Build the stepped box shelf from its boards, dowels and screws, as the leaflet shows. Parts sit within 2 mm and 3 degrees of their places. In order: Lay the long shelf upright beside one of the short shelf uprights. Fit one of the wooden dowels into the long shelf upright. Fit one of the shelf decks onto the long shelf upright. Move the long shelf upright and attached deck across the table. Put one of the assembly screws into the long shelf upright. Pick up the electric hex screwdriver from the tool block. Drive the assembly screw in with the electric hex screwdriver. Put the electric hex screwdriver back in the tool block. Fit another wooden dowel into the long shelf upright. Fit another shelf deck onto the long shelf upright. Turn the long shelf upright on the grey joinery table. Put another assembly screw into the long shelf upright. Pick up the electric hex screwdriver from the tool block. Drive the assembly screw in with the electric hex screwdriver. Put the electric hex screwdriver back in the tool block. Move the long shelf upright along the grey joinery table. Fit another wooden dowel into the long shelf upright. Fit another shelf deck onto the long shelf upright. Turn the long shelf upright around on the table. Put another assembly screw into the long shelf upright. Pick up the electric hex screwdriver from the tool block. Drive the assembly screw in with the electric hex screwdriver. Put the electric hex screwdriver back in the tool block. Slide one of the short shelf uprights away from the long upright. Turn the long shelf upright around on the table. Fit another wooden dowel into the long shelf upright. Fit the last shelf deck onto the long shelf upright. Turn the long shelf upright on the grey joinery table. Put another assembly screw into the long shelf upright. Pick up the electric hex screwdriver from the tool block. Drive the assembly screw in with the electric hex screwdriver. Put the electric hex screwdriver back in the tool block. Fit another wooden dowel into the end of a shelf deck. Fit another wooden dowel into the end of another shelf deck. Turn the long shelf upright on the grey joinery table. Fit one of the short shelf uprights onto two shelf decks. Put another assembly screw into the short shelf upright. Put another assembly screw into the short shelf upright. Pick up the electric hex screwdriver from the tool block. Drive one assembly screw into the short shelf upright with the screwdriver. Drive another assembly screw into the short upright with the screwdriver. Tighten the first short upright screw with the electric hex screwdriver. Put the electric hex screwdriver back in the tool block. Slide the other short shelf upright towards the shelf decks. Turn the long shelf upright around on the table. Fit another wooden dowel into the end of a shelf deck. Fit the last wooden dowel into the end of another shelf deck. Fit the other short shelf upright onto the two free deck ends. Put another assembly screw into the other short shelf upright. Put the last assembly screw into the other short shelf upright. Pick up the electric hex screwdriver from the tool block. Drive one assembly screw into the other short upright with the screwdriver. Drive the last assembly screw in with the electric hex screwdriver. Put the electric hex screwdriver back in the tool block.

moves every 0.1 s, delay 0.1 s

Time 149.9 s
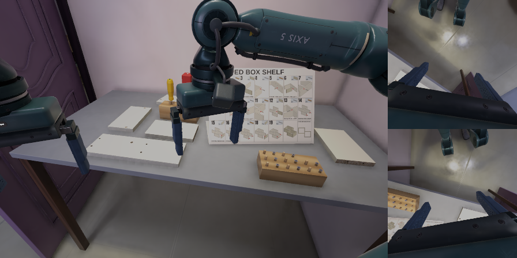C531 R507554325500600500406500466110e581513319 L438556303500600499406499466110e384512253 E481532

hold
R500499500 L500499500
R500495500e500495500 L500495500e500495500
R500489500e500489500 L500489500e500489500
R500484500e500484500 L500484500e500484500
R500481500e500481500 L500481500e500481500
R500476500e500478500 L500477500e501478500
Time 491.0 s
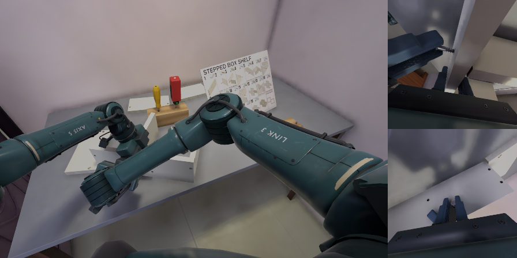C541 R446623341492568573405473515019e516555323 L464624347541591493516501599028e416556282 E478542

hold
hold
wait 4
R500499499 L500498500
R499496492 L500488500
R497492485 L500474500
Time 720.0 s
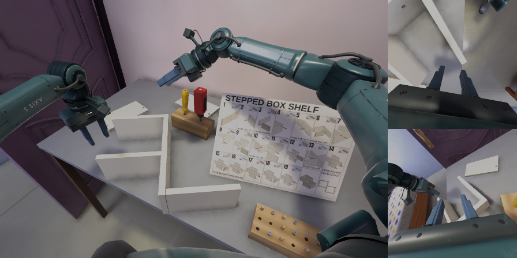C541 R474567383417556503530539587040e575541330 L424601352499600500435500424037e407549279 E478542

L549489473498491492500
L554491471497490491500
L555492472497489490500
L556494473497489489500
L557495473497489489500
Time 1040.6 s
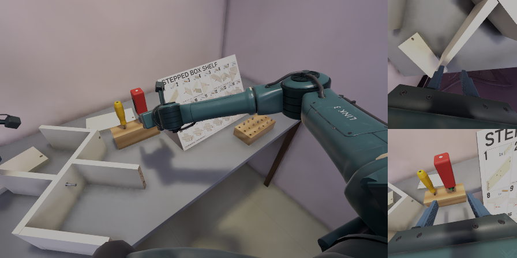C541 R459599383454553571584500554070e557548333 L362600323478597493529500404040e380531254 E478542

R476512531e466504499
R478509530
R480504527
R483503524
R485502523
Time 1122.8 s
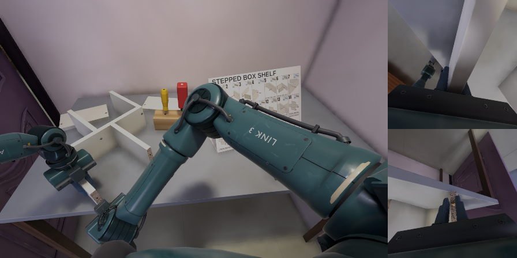C541 R433635312449571549440511421015e509549320 L417631324513599491560499580018e389542265 E478542

R507500495
R507500495
hold
R502500499
hold
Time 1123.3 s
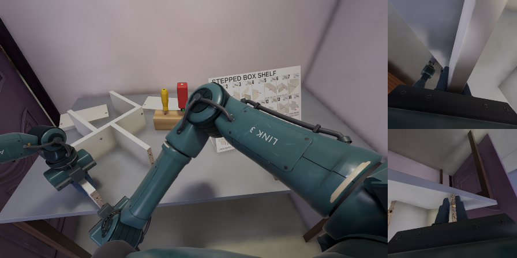C541 R436635310449570549440511421015e509549320 L417631324513599491560499580018e389542265 E478542

R500500500500500500485
hold
hold
hold
hold
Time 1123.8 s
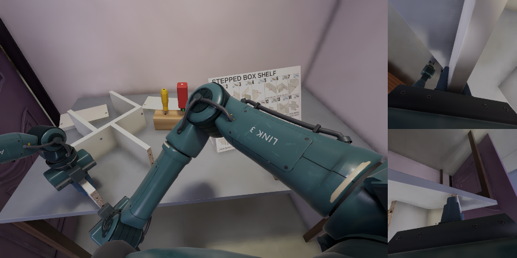C541 R436635310449571549440511421000e509549320 L417631324513599491560499580018e389542265 E478542

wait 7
R498500502
R496500503 L501500499
R495500504501500500500 L502500498
R495500504 L503500497498500499500
R493500506 L505500496
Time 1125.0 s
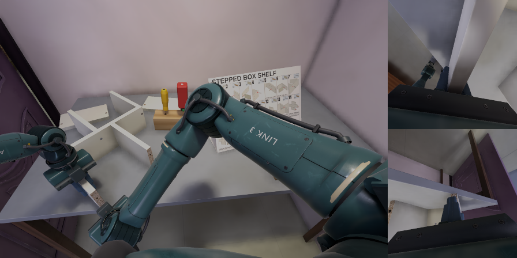C541 R436635310449571549440511421000e509549320 L417631324513599491560499580018e389542265 E478542

R491500508501500501500 L507500495497500498500
R490500509 L509500494497500497500
R489500511 L511500493496500497500
R489500511 L512500492
hold
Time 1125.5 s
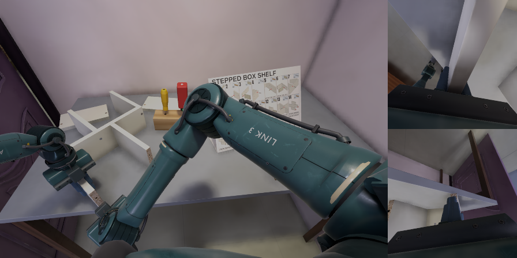C541 R434635311449571549440511421000e508549320 L416631324513599491561499580018e389542265 E478542

hold
R490500510502500502500 L513500491496500496500
L514500491
R490500511502500503500 L516500490495500495500
L517500489
L518500488
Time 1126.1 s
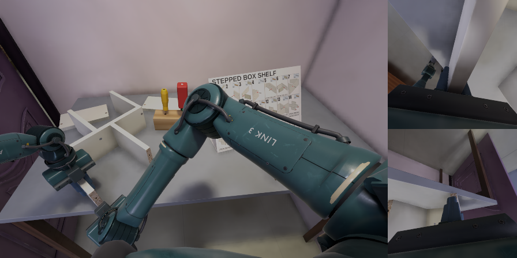C541 R434635311448570549440511421000e508549320 L416631323513599491561499580018e389542265 E478542

L518500488495500495500
R490499512 L518500489
hold
L518500490495501495500
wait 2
R493500510502501502500 L514500493496500497500
R497500507502501501500 L510500496498500498500
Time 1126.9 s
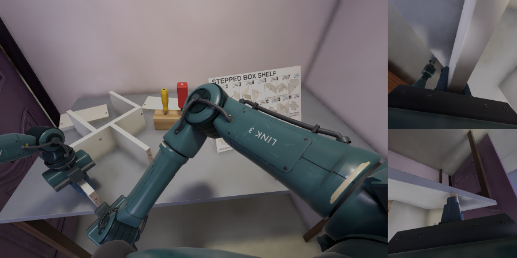C541 R434635310449571548440511421000e509549320 L417631323514598490560499580018e388543265 E478542

R500500504501501501500 L505500500499500500500
R502500502500501500523 L501500502500500501522
R502500501 L500500503500501502500
hold
L500500501
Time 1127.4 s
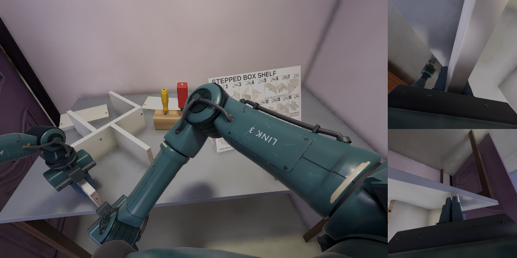C541 R435635311449571549439511421007e509549320 L417631323513599490560500580027e389543265 E478542

L499500500
hold
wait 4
R501499499 L500497500
R507496495 L500484500
R512492491 L500468500e495480496
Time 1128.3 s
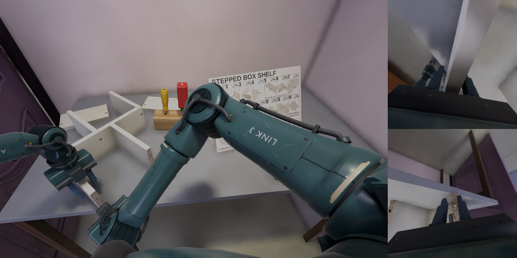C541 R435635311449571549439511421023e509549320 L417631323512599490561501580040e389542266 E478542

R514486489 L500453500e495471494
R514481489 L501446500
R511481491 L500453499
R507484494 L500465500
R504492497 L500482500
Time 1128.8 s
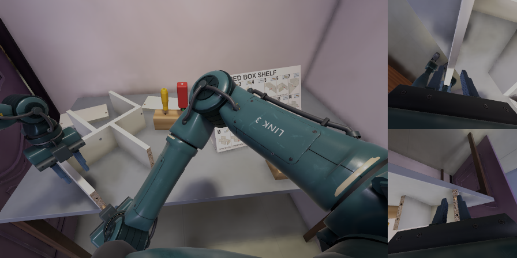C541 R442628306449571549439511421023e511543322 L417609324512599490560500580040e386529262 E478542

L500494500
R500500501
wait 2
R500500500
L500501500
hold
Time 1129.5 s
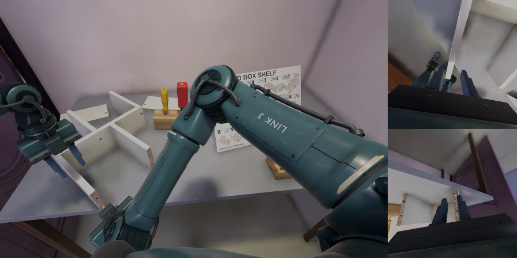C541 R443625305449571549439511421023e512542323 L417602324513599490560500580040e386527261 E478542

hold
hold
B501500496
B505500486
B509499471
B514499456
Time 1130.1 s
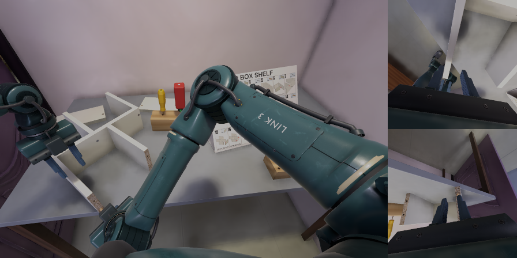C541 R443625305449571550439512421023e511542323 L417602324513599490560500580040e386527260 E478542

B518499444
B520499435
B522498430
L501500500 B522498428
B522498430
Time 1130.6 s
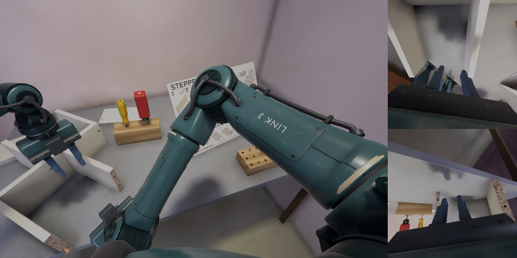C541 R443625305449571549439511421023e510542322 L417603324513599490560500580040e386527257 E478542

B520498435
B517498444
B513499456
B509500470
B505500486
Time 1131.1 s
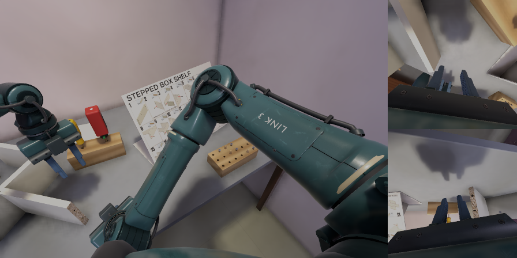C541 R443625304449571549439511421023e511542322 L417603323512599490560501580040e386527260 E478542

hold
hold
hold
hold
R509501506498508501500
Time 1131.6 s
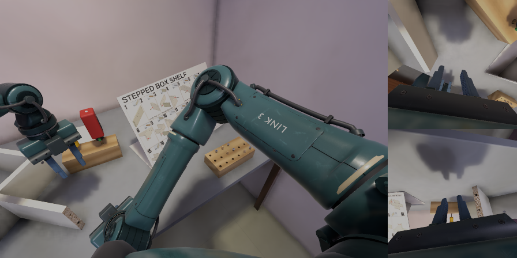C541 R443625305449571549439511421023e512542323 L417603324513599490560500580040e386527262 E478542

R520502513495516502500
R530503521492523502500
R536502527490527501500
R539500531488528500500
R541498532486528499500
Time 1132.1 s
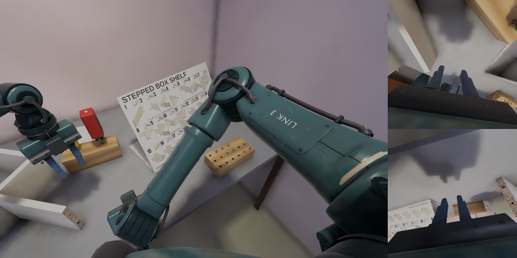C541 R455626313464575555417502444023e520544327 L417603324513599490560500580040e386527262 E478542

R541496532484527498500
R541495531482526497500
R541495531480525496500
R541495530479523497500
R540494529477521498500
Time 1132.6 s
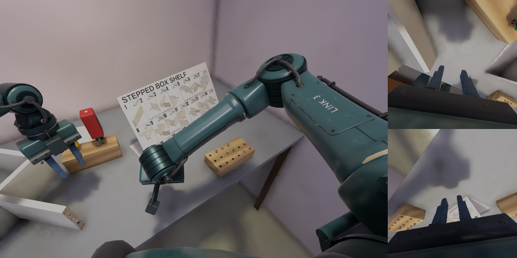C541 R477624330493592539400496491023e544540334 L417603324513599490560500580040e386527262 E478542

R540494528476521499500
R540494527475520501500
R540494525475519503500
R540494524475517505500
R540495523474517507500
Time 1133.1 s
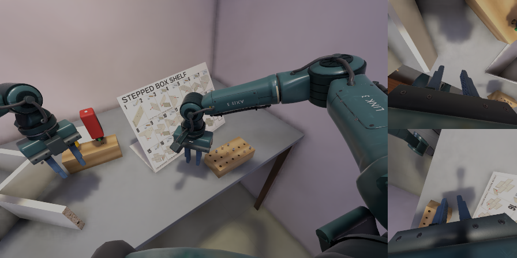C541 R499620346500600496405501530023e568540332 L417603324513599490560500580040e386527262 E478542

R539495522475516509500
R539496521476516512500
R539497520478516515500
R537499519480515516500
R531500515485512514500
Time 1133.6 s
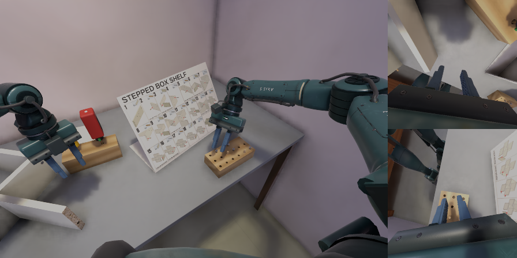C541 R522618359469583453419503558023e581547328 L417603324513599490560500580040e386527262 E478542

R522501510490508511500
R511501505495505506500
hold
R500500500
hold
hold
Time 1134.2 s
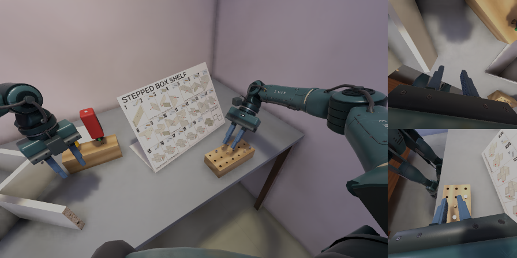C541 R530618363453570447425500567023e583553326 L417603324513599490560500580040e386527262 E478542

hold
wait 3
R500509500500499500500
R499518500501499501500
R499519499
R500514500
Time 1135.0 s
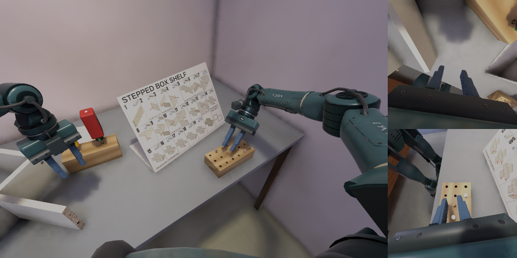C541 R530623363453571447425499566023e581555326 L418603324513599490560500580040e386527262 E478542

R500512500
R500511500
R500507500
R500503500
hold
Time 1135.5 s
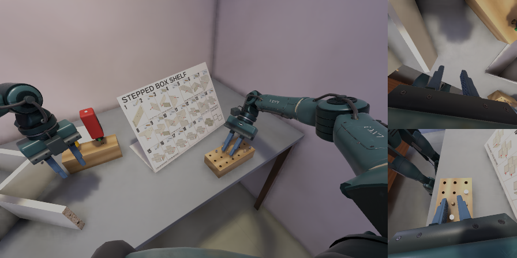C541 R530628363453571447425499566023e578559326 L417603324513599490560500580040e386527262 E478542

hold
hold
hold
R500499500500500500477
hold
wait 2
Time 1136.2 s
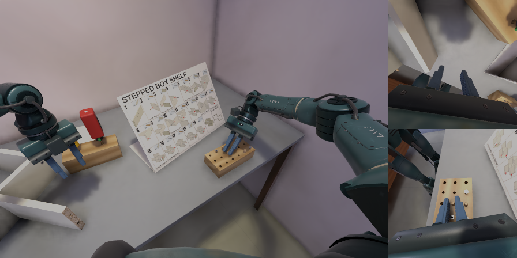C541 R530628363453571447425499566013e578559326 L417603324513599490560500580040e386527262 E478542

hold
hold
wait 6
R499493500
R499485500
R500480500
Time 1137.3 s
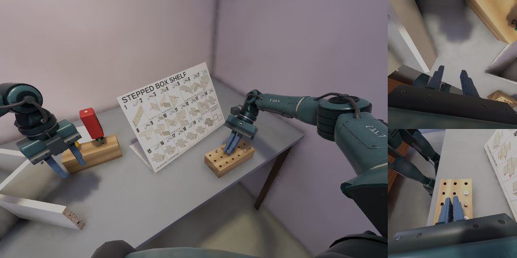C541 R529626363453571447425499566006e579558326 L417603324513599490560500580040e386527261 E478542

R500479500
R500480500e507487500
R500483500
R500489500
hold
